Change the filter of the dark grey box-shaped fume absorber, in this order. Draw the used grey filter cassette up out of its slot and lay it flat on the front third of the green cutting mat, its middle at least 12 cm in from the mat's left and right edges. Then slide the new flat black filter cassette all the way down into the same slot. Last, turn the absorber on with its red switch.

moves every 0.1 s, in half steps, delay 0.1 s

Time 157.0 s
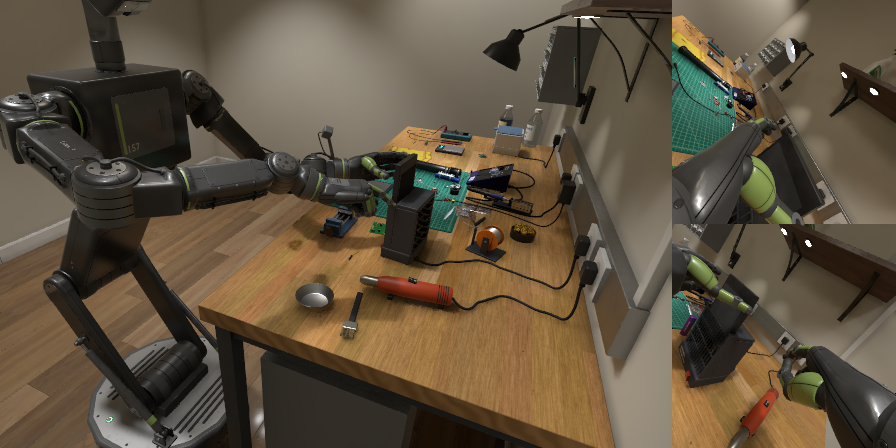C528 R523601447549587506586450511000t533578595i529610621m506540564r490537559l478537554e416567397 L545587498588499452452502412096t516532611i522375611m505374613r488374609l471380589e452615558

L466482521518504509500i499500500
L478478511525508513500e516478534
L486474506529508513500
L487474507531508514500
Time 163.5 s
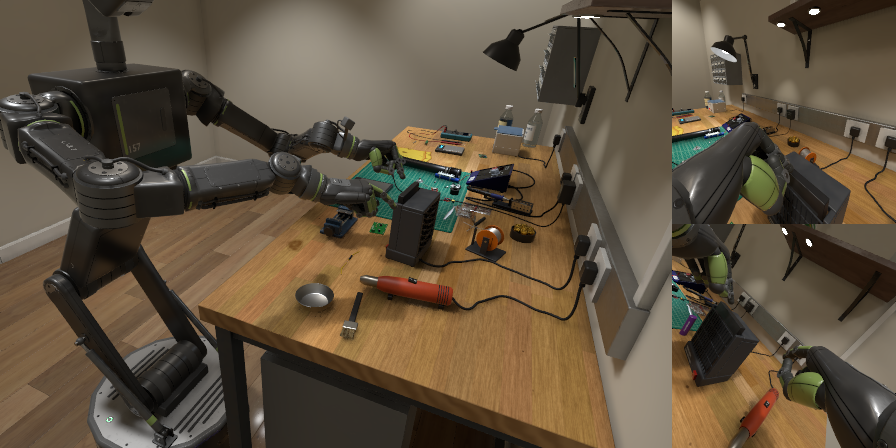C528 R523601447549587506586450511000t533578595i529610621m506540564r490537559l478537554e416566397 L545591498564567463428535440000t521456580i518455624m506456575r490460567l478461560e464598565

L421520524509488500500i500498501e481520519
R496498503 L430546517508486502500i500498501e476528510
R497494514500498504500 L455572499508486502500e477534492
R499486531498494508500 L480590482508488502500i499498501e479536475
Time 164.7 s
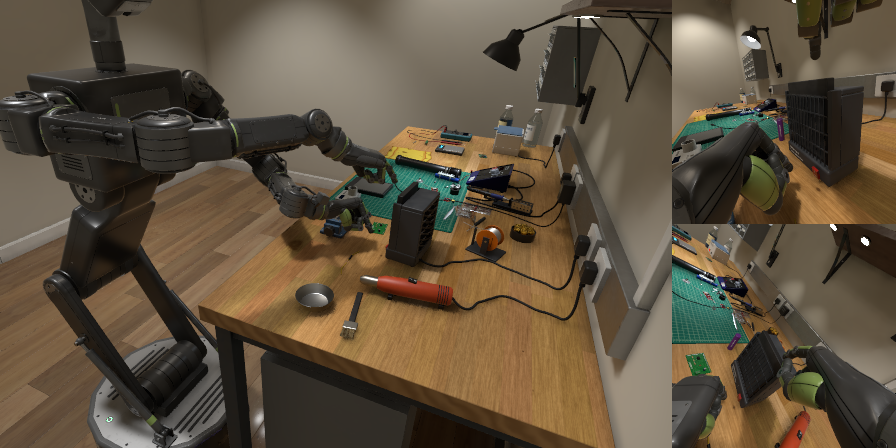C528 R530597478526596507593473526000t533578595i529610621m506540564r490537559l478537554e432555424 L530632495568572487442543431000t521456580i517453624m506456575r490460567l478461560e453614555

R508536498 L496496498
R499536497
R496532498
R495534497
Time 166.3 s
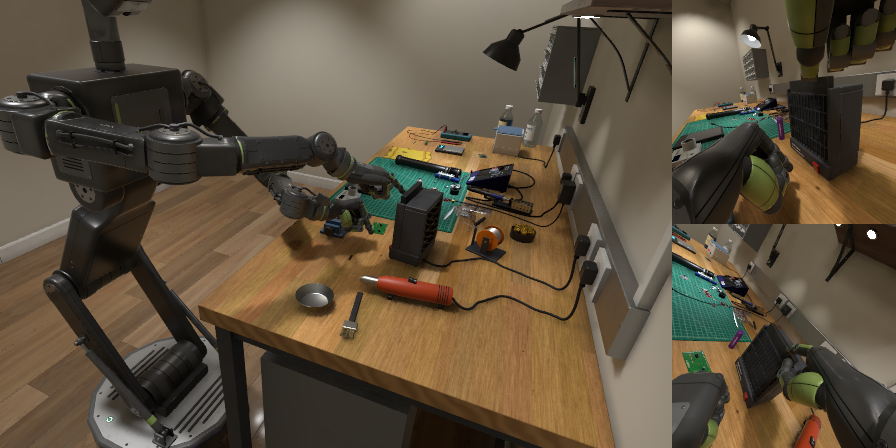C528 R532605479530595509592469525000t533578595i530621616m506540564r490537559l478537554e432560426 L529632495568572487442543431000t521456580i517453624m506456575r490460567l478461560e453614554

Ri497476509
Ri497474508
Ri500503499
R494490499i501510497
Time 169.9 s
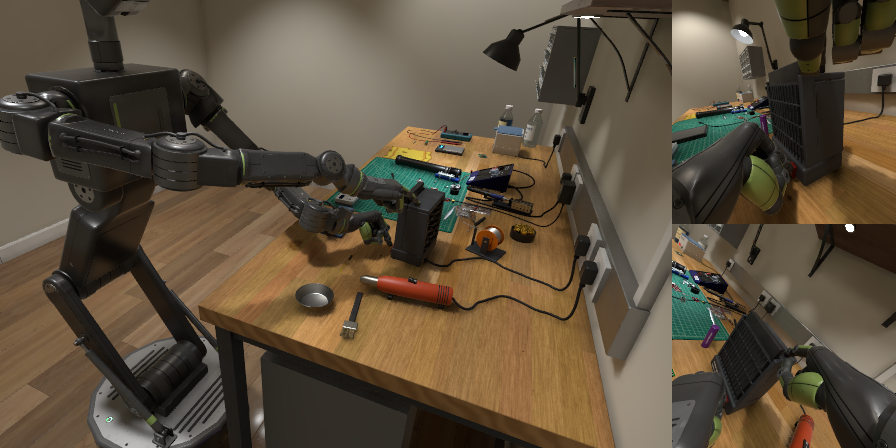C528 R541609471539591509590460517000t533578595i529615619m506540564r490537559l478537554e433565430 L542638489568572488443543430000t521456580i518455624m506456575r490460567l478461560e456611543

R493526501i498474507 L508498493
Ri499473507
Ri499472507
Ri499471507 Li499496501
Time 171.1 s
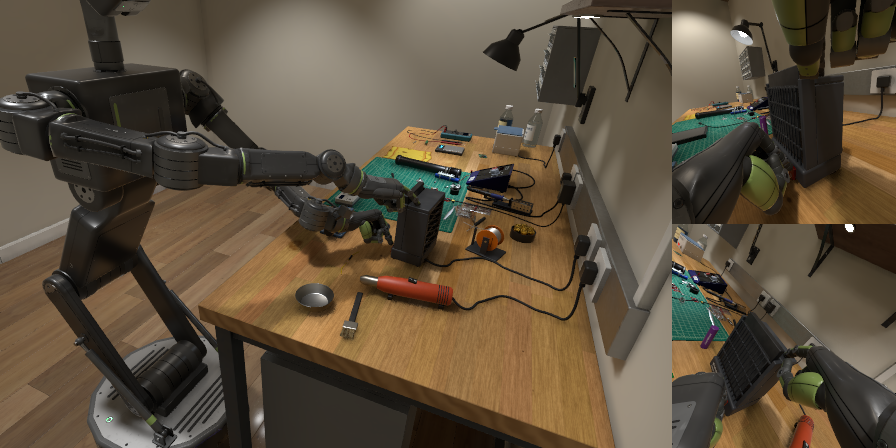C528 R542609471540591509590460516000t533578595i530611621m506540564r490537559l478537554e433565431 L541636489568572488442543431000t521456580i517450625m506456575r490460567l478461560e456611544

R489494499 L463478530i500502500
R488464501i496469505 L466468534
R481440497i497474503 L471460537
R461428484i498484501 L475454539
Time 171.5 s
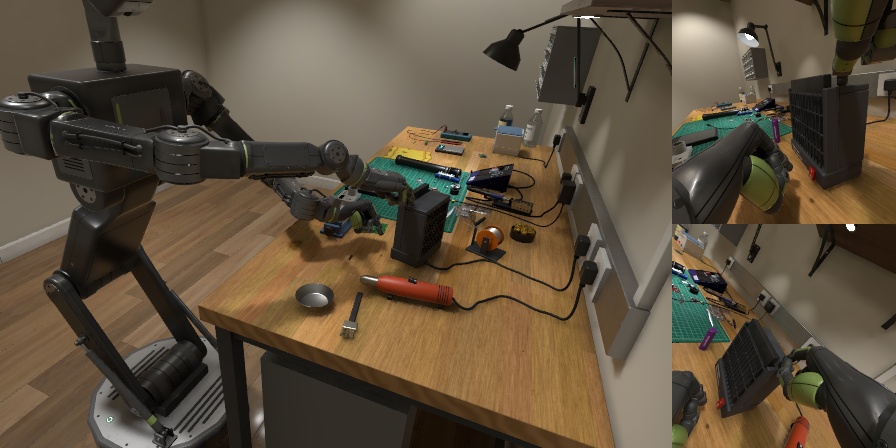C528 R541602471536593507592463517000t533577596i527584626m506540564r490537559l478537554e433560429 L535630497568572488442543430000t521456580i517452624m506456575r490460567l478461560e455612554

R442430469i500511499 L477452540i500501500
R427446459i501519498 L477452538e503486545
R422456456499500502500e463476417 L480456537i500501500
R422462458i501512498e459484424 L486464531
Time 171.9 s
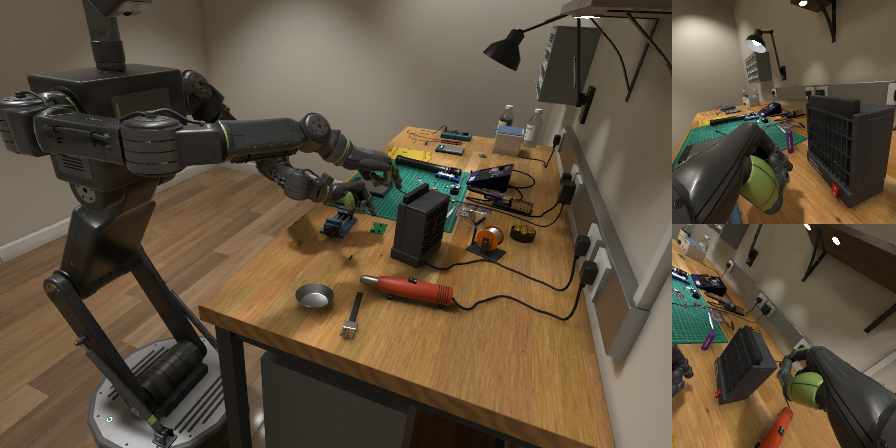C528 R527590463535593506592464517000t533578595i528599625m506540564r490537559l478537554e426552410 L530620505568572488442543430000t521456580i517453624m506456575r490460567l478461560e455610564

R430466465i501510497 L489476521
R451474474i501508497 L493486510
R468484483
R486492492 L498498499500502500500
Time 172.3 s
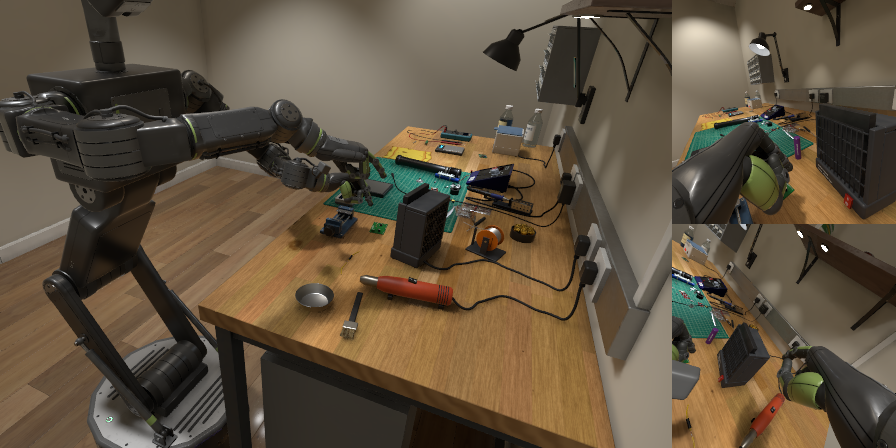C528 R516584457535594506592465517000t533578595i529609621m506540564r490537559l478537554e419549400 L529617508568572488442543430000t521456580i517453624m506456575r490460567l478461560e455609567

R495496497
hold
hold
hold
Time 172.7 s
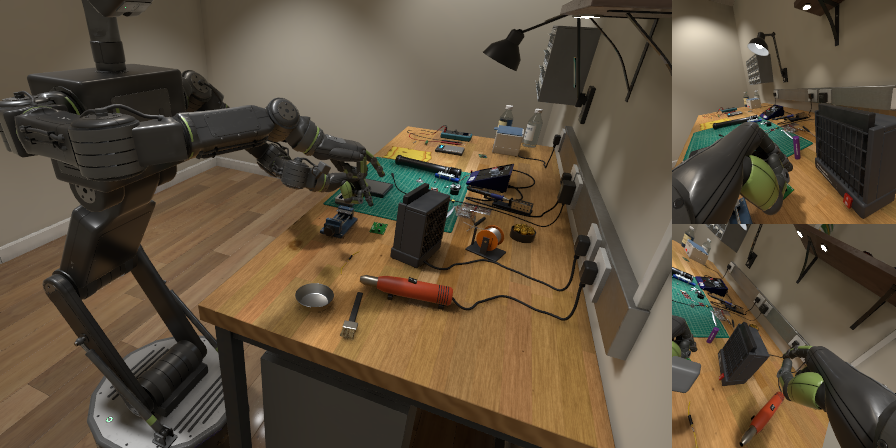C528 R516584457534594506592465517000t533578595i529610621m506540564r490537559l478537554e419549400 L529618508568572487442543431000t521456580i517453624m506456575r490460567l478461560e455609567

hold
hold
hold
hold
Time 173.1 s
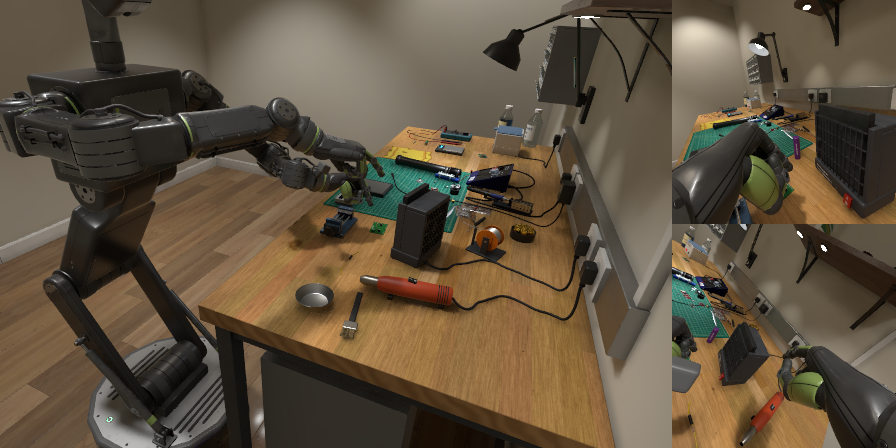C528 R516584457534594506592465517000t533578595i529610621m506540564r490537559l478537554e419549400 L529618508568572487442543431000t521456580i517453624m506456575r490460567l478461560e455609567

hold
hold
hold
hold
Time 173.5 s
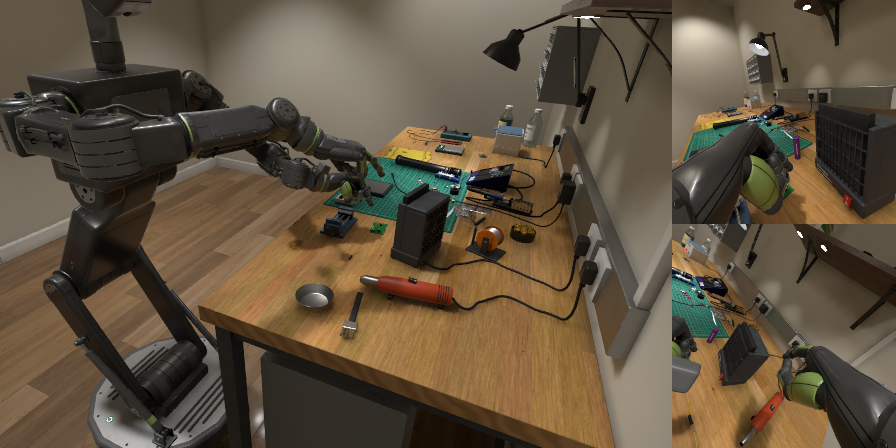C528 R516584457534594506592465517000t533578595i529610621m506540564r490537559l478537554e419549400 L529618508568572487442543431000t521456580i517453624m506456575r490460567l478461560e455609567

hold
hold
hold
hold
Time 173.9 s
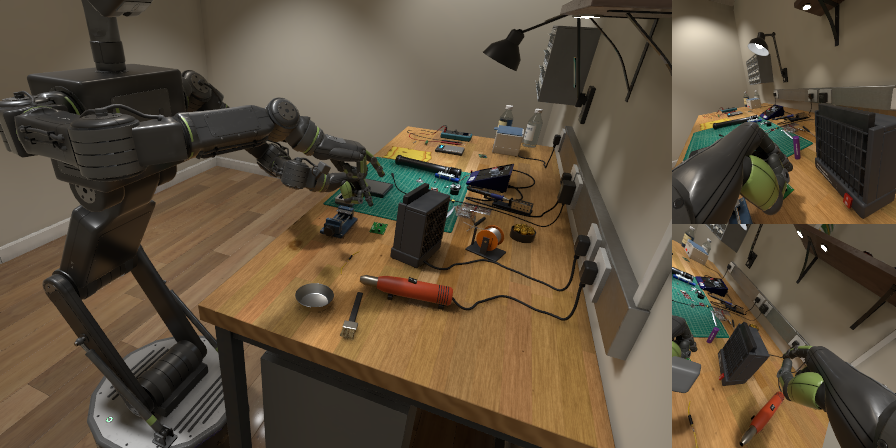C528 R516584457534594506592465517000t533578595i529610621m506540564r490537559l478537554e419549400 L529618508568572487442543431000t521456580i517453624m506456575r490460567l478461560e455609567

hold
hold
hold
hold
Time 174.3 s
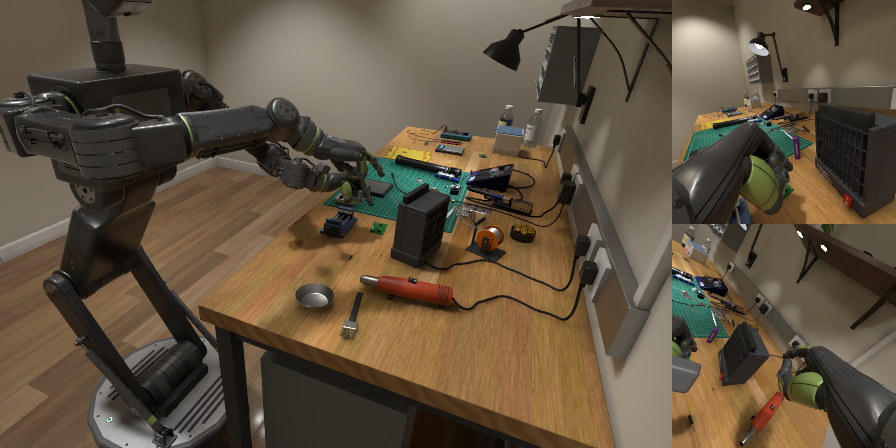C528 R516584457534594506592465517000t533578595i529610621m506540564r490537559l478537554e419549400 L529618508568572487442543431000t521456580i517453624m506456575r490460567l478461560e455609567

hold
hold
hold
hold
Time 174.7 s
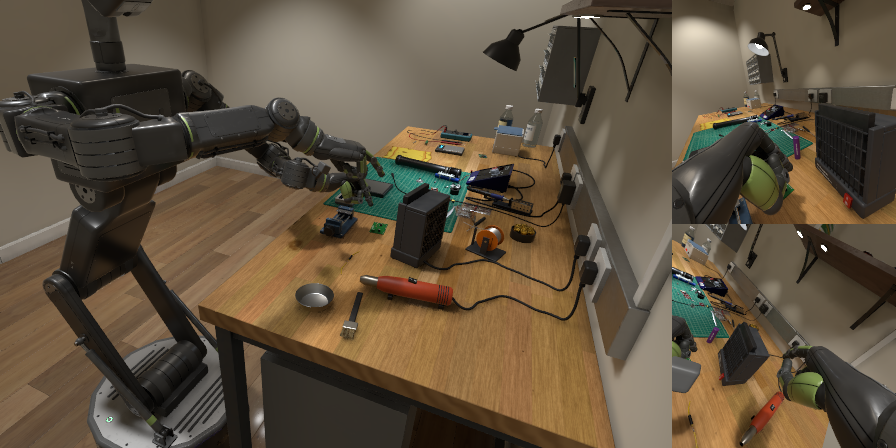C528 R516584457534594506592465517000t533578595i529610621m506540564r490537559l478537554e419549400 L529618508568572487442543431000t521456580i517453624m506456575r490460567l478461560e455609567

hold
hold
hold
hold
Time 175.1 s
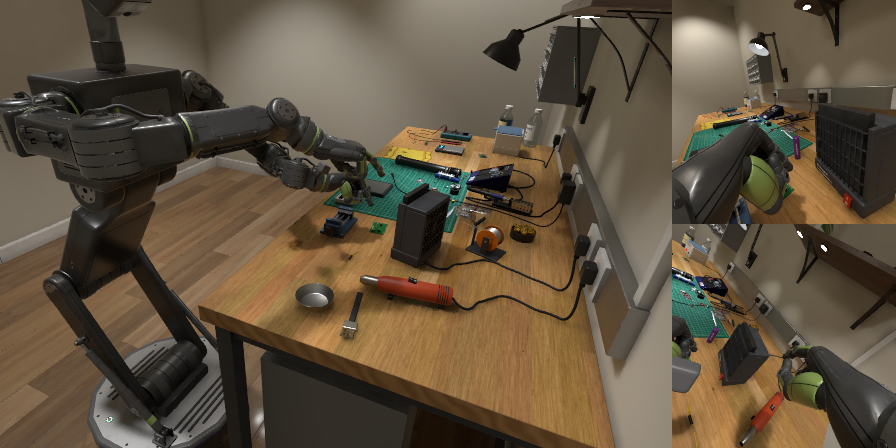C528 R516584457534594506592465517000t533578595i529610621m506540564r490537559l478537554e419549400 L529618508568572487442543431000t521456580i517453624m506456575r490460567l478461560e455609567

done
